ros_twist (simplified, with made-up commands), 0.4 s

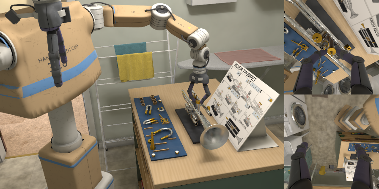R 297 -259 569, 0 0 -100, -57 82 0, 126, tips 0 -74 146, 0 74 147. L 446 451 156, -1 0 -100, 99 -12 0, 21, tips 0 19 146, 0 -19 146. Base. Camera 728 -716 784, -40 80 -44, 91 42 -6

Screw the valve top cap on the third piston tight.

right_twist: {linear: {x: 0.000, y: 0.000, z: 0.000}, angular: {x: 0.00, y: 0.00, z: 0.00}}
right_gripper: {position: 0.126}
right_thumb: {thumb_x: 0.000, thumb_y: 0.000, thumb_z: 0.000}
right_index: {index_x: 0.000, index_y: 0.000, index_z: 0.000}
left_twist: {linear: {x: 0.001, y: -0.001, z: 0.001}, angular: {x: 0.01, y: -0.01, z: 1.97}}
left_gripper: {position: 0.025}
left_thumb: {thumb_x: 0.000, thumb_y: 0.000, thumb_z: 0.000}
left_index: {index_x: 0.000, index_y: 0.000, index_z: 0.000}
cmd_vel: {linear: {x: 0.000, y: 0.000}, angular: {z: 0.000}}
